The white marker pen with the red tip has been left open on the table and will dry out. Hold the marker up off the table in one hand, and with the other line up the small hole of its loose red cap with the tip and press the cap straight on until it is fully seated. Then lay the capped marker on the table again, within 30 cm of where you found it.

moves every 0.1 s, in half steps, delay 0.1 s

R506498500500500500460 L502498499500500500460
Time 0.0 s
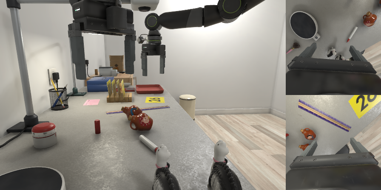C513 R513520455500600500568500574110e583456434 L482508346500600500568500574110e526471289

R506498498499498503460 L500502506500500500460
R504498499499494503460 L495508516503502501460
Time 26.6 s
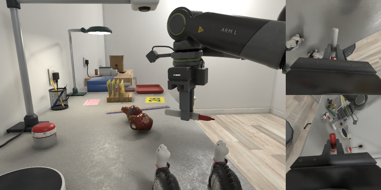C513 R544511422468537413438422490016e622491429 L527535364511599508554488584016e571498310

L486480590516492470500
L488484596517494467500
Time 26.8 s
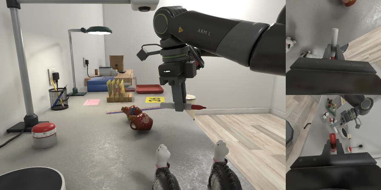C513 R544511422468537413438422490016e622491429 L525533374522597514549477584016e563498316

L490486597517494467500
L491488599518494469500
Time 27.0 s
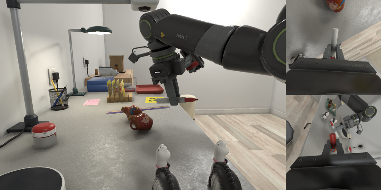C513 R544511422468537413438422490016e622491429 L523531385534592520543466583016e555497323

L493488600518494469500
R502498499 L496488602518494469500
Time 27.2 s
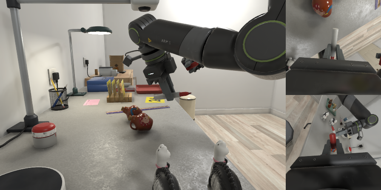C513 R544511422468537413438422490016e622491429 L522530396544586526537456582016e549495331

R499500503 L498488603518494469500
R495504506 L503486604518492469500
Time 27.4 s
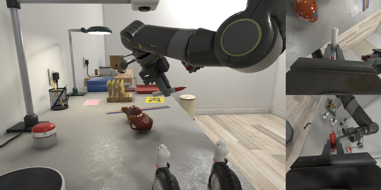C513 R543511422468537413438422490016e622491429 L522529408554577533529446579016e544492338

R490508509 L505486603518490469500
R486510510 L507486603516488470500
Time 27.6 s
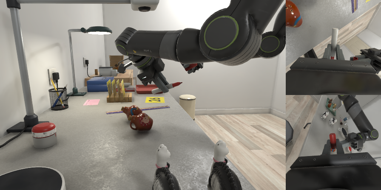C513 R542512423468537413438422490016e621490430 L522528420562568539519438576016e541489346

R488510510 L511488597513488473500
R492508507 L512490586511488476500
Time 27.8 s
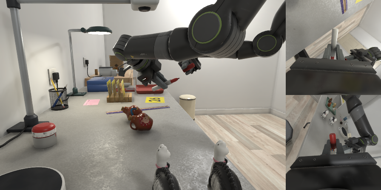C513 R540513425468537413438422490016e619489432 L523526431567559545508433574016e538485354

R497504503 L513492561507490483500
R500498500 L509494537503494491500
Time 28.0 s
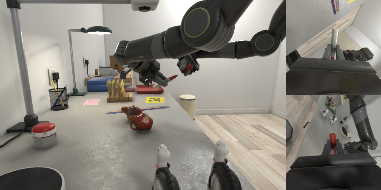C513 R540514425468537413438422490016e619488433 L524526438570552549501431572016e536482359

L507498517503496495500
L503498503
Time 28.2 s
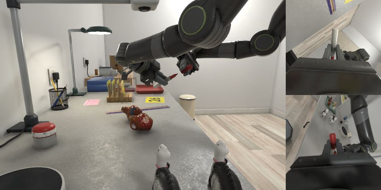C513 R540514425468537413438422490016e619488433 L525526441570550551498430571016e536481361

hold
hold
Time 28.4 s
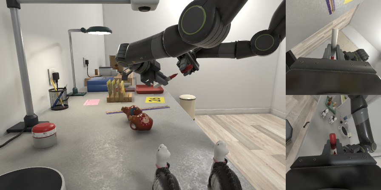C513 R540514425468537413438422490016e619488433 L525525441570550551498430571016e536481361

hold
hold
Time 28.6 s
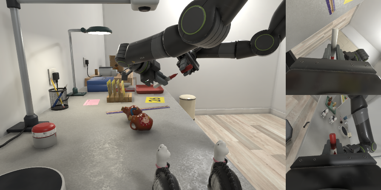C513 R539514425468537413438422490016e619488433 L525526441570550551498430571016e536481361

hold
hold
